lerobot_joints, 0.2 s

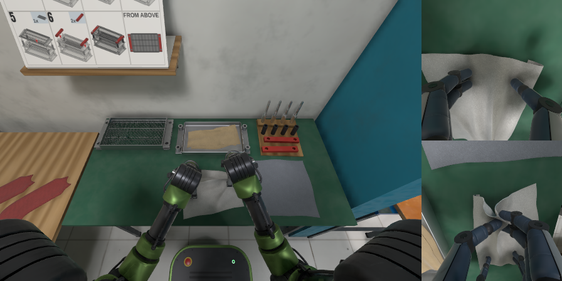R joints -27 -8 128 -17 -84 -157, 419 -84 860, -1 0 -100, -100 1 1, 0, tips 0 9 140, 12 21 145, -12 19 145. L joints -30 -11 124 -20 -78 -150, 403 76 817, -1 0 -100, 100 3 -1, 67, tips 0 42 145, 12 -42 147, -12 -42 147. Torso joints 578. Base. Head 0 55. Camera 103 0 1573, 57 0 -82, 0 -100 0
{"right_j1.pos": -27.1, "right_j2.pos": -7.5, "right_j3.pos": 127.9, "right_j4.pos": -17.2, "right_j5.pos": -84.4, "right_j6.pos": -156.5, "right_grip.pos": 0, "right_thumb_x.pos": 0.0, "right_thumb_y.pos": 8.7, "right_thumb_z.pos": 139.7, "right_index_x.pos": 11.5, "right_index_y.pos": 20.5, "right_index_z.pos": 145.3, "right_middle_x.pos": -11.5, "right_middle_y.pos": 19.3, "right_middle_z.pos": 145.5, "left_j1.pos": -30.2, "left_j2.pos": -11.4, "left_j3.pos": 123.9, "left_j4.pos": -20.3, "left_j5.pos": -78.2, "left_j6.pos": -149.9, "left_grip.pos": 53, "left_thumb_x.pos": 0.0, "left_thumb_y.pos": 42.0, "left_thumb_z.pos": 145.2, "left_index_x.pos": 11.5, "left_index_y.pos": -41.9, "left_index_z.pos": 146.5, "left_middle_x.pos": -11.5, "left_middle_y.pos": -41.6, "left_middle_z.pos": 146.6, "t1.pos": 578.0, "forward.pos": 0.0, "left.pos": 0.0, "turn_left.pos": 0.0, "pan.pos": -0.1, "tilt.pos": 54.9}

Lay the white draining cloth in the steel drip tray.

{"right_j1.pos": -27.1, "right_j2.pos": -7.5, "right_j3.pos": 127.9, "right_j4.pos": -17.1, "right_j5.pos": -84.4, "right_j6.pos": -156.5, "right_grip.pos": 0, "right_thumb_x.pos": 0.0, "right_thumb_y.pos": 19.0, "right_thumb_z.pos": 133.0, "right_index_x.pos": 11.5, "right_index_y.pos": 8.0, "right_index_z.pos": 141.0, "right_middle_x.pos": -11.5, "right_middle_y.pos": 5.8, "right_middle_z.pos": 141.0, "left_j1.pos": -30.2, "left_j2.pos": -11.6, "left_j3.pos": 123.8, "left_j4.pos": -20.5, "left_j5.pos": -77.8, "left_j6.pos": -149.7, "left_grip.pos": 38, "left_thumb_x.pos": 0.0, "left_thumb_y.pos": 37.0, "left_thumb_z.pos": 145.2, "left_index_x.pos": 11.5, "left_index_y.pos": -37.3, "left_index_z.pos": 146.6, "left_middle_x.pos": -11.5, "left_middle_y.pos": -37.1, "left_middle_z.pos": 146.7, "t1.pos": 577.8, "forward.pos": 0.0, "left.pos": 0.0, "turn_left.pos": 0.0, "pan.pos": -0.1, "tilt.pos": 54.9}
